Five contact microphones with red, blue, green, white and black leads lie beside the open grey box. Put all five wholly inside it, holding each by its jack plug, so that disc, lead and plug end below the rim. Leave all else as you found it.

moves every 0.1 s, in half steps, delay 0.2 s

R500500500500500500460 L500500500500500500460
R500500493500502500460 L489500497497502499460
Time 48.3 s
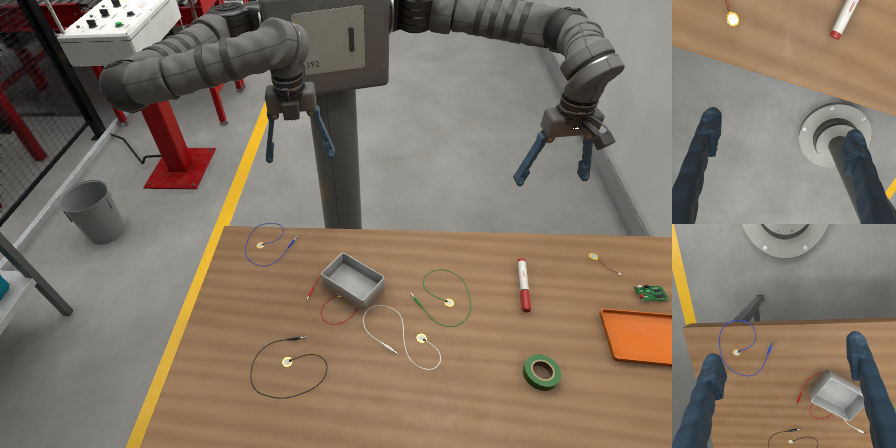C546 R469650449500600500600500502124e387601452 L606664429500600500400500498124e630616508

R499498484500502500460 L474500493494504499460
R498496463500506500500 L441498485488508496500
R498494440500510500460 L407496475484514493500
R497494419500514500460 L377494468478518490500
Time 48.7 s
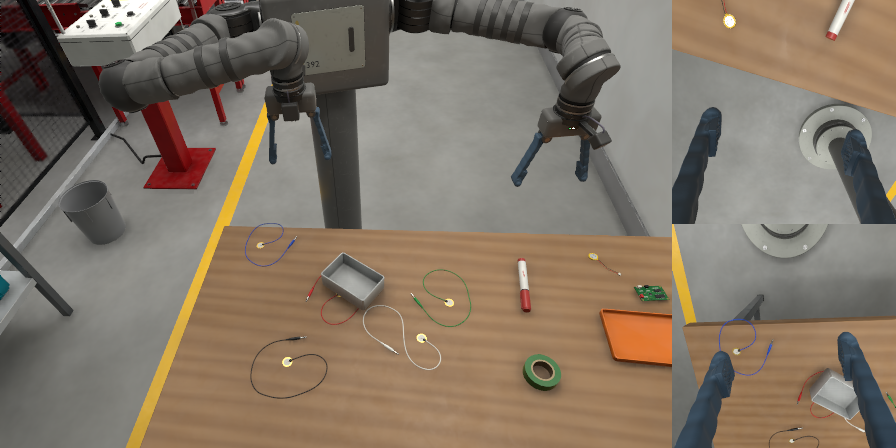C546 R469650447500600500600500501095e387601452 L604664429501600498400501500124e630616507

R497494408500516500460 L359494463474522488500
R496494403500518500465 L351494461471524487500
R495492402497518499500 L348494460471524487460
R495494402497518499500e522494491 L348494460471524487460e440518422
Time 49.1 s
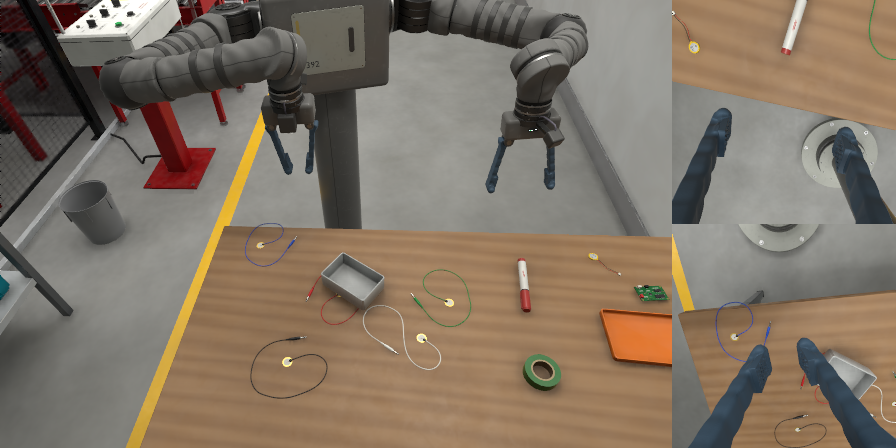C546 R469649433500600501600500492014e389599451 L581663423507598484401509511084e625618499

R495494402497518499500e526496489 L348494460472522485460e429518417
R495496402498520501500e532496487 L346494461471522483460e420516413
R495498402498518501500 L346494461471522483500e409510411
R495500402498518501500 L346492461472522482460e400508411
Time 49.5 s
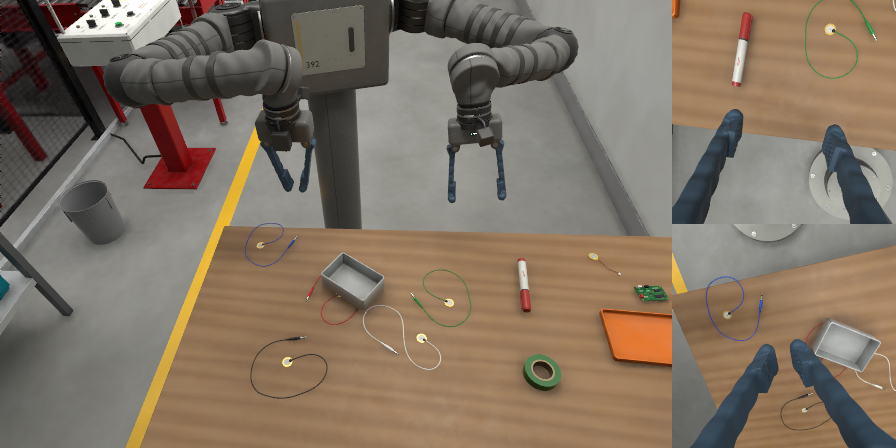C546 R468648416500600501598500482014e393598450 L557662416512594467404520521068e614620486

R495506402497518499500 L348492460471522480460
R495520404497518499500 L348494460473522479472
R498532409497516499500 L348496460472522477500
R497550419497514499500 L349498462474520476500e364508434
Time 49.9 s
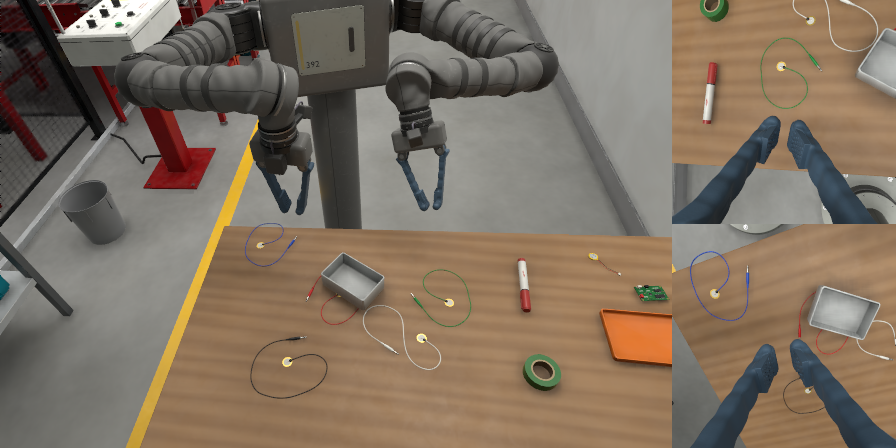C546 R468649400500600501596500471014e400597447 L532661409517586451410534528000e597621471

R499566430498512501500 L347502463474520476500
R498580444497510499500 L347508463474518476500
R499588456497508499500 L347514463474518476500
R499592468 L352526463475516475500
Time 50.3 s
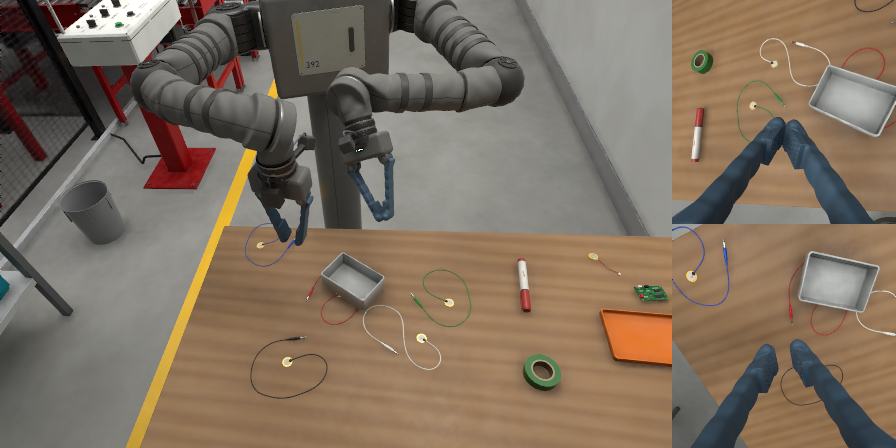C546 R467658388500600501593501464014e407601445 L507661403523575438420550532000e574621461

R499594475497504499500 L356542465476516477500
R502596480e512562497 L369566468479514478500
R501598483498502501500e513564499 L383590471482512483500
R499594484498502501500 L405604477486510485500
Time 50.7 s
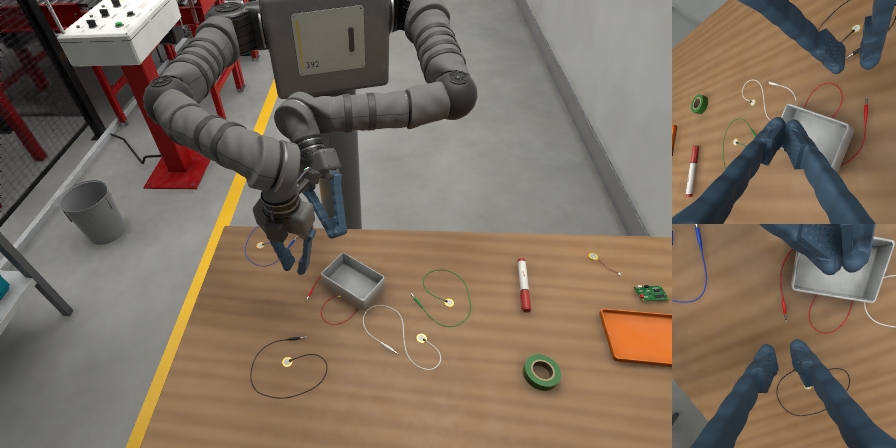C546 R467673383500600501592500462014e410610444 L483667397527563427430565530000e549626458

R499586487 L427610482489508490500
R501568490 L450596488
R500550493 L467574492496504498500
R500528496 L482546494
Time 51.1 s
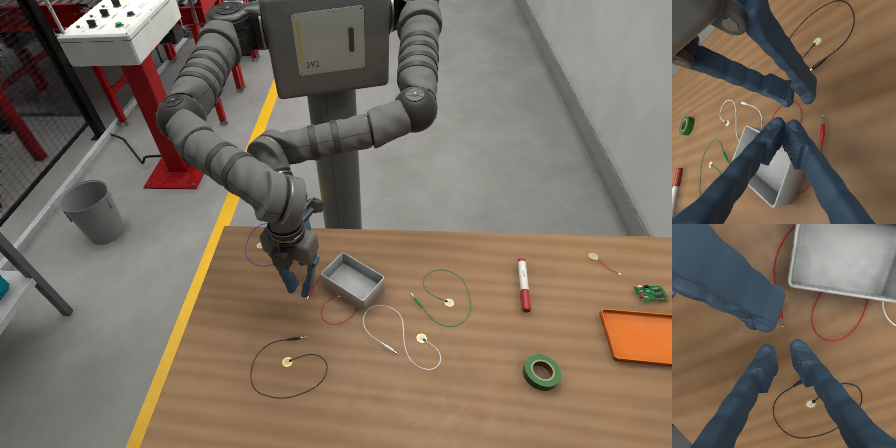C546 R467688381500600501592501461014e413619444 L469683393528555422436572528000e532634461

R499514498
L497510499500502500500
hold
hold
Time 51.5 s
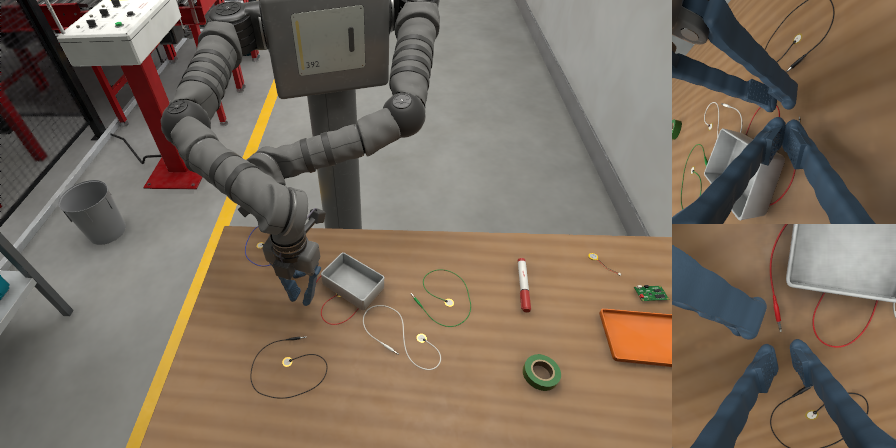C546 R467691381500600500592500461014e413621444 L467689393528555421437573528000e529636462

hold
R500512504 L511510495
R501522509 L521518492
R501532513 L527528490
R503536512 L525532491e518504498
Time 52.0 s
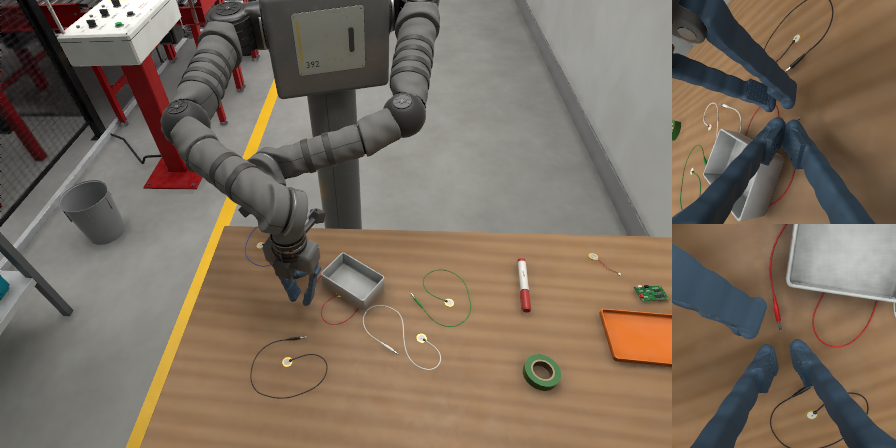C546 R467692381500600500592500461014e413622444 L468689392527555421437573528000e530637462

R502536511 L519532493
R501536506 L513530494
R499530503 L507530496
R501528502 L503530501
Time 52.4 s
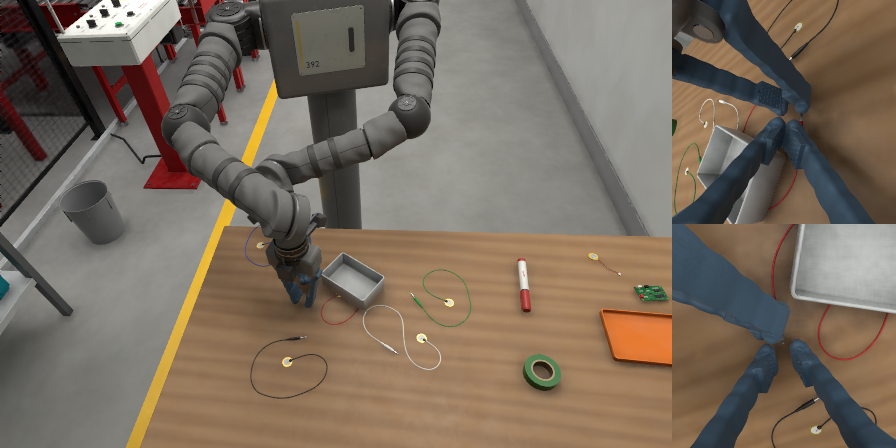C546 R468698383500600500592500461014e412625445 L472694391527554421437573528000e532638462

R500520500 L500522500
hold
hold
hold
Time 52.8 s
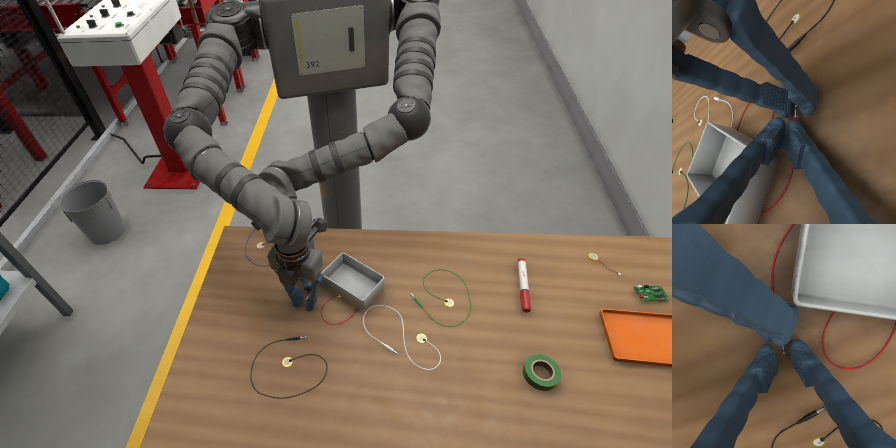C546 R467701383500600500592500461014e412626445 L472697391528554420438573528000e532640463

hold
R500514500500502500493
R500514500500502500493
R500514500500500500493
hold
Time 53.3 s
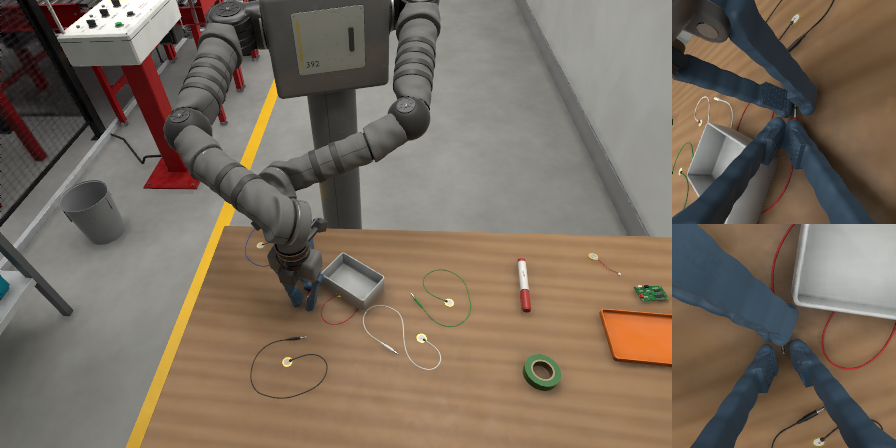C546 R467701383500600500592500461014e412626445 L472697391528554420438573528000e532640463

R500512500500500500495
hold
hold
hold
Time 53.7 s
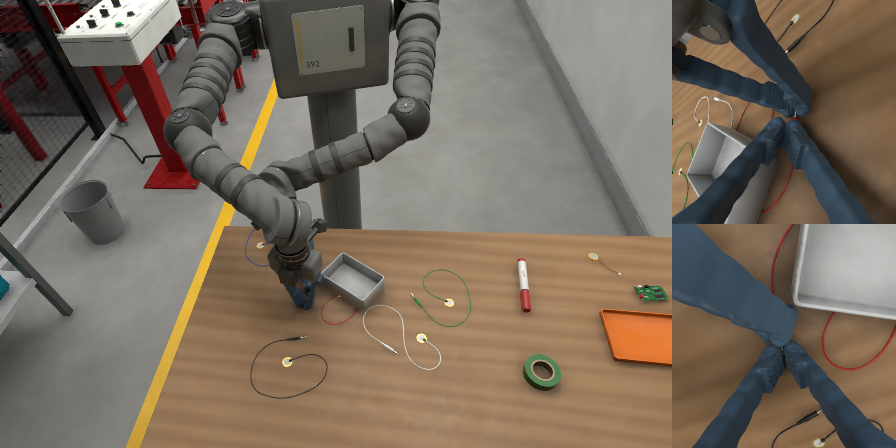C546 R468701383500600500592500461002e412626445 L472697391528554420438573528000e532640463

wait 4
L499494503
L496476509
L487456525
R500508500 L484438543e506484494
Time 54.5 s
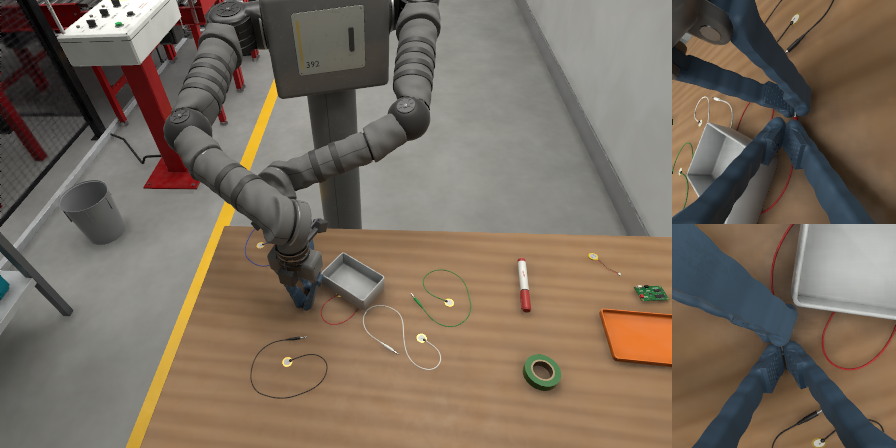C546 R468701383500600500592500461002e412626445 L472697391528554421438573528000e532639462

R500500500 L499436567501500502500e526490493
R500494500 L528440579505500504500e557494490
R500490500 L575452564517504516500
R500488500 L614464535530508526500
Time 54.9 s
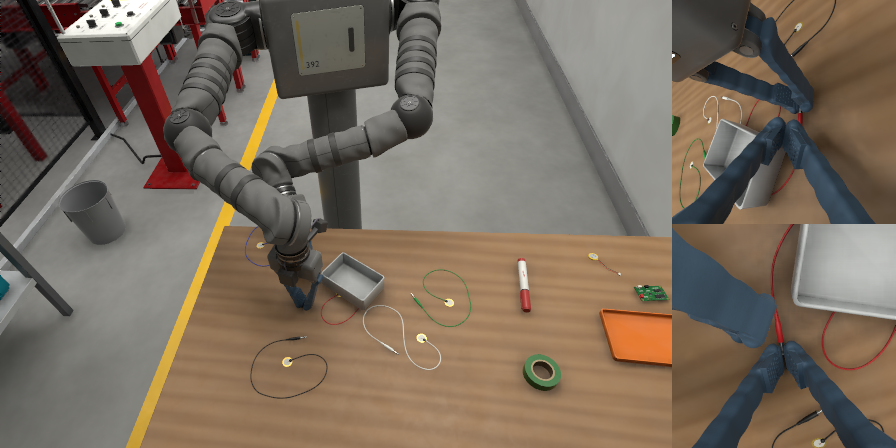C546 R468701383500600500592500461002e412626445 L470688398526555421437572529000e536637461

R500490500 L635476494545510538500
L632484462554512544500
L614488434557514549500
L594490416556516552500
